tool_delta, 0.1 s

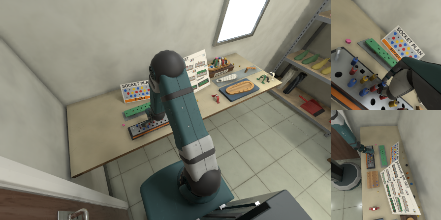R -103 776 523, -1 100 2, -43 -2 90, 7, tips 15 31 125, 15 62 126, 6 45 63. Base. Head -23 52. Camera 1621, 0 79 62, 100 0 0

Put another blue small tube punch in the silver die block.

R500500500500500500502t500498500i500502500m500499505 B500500500 E501500
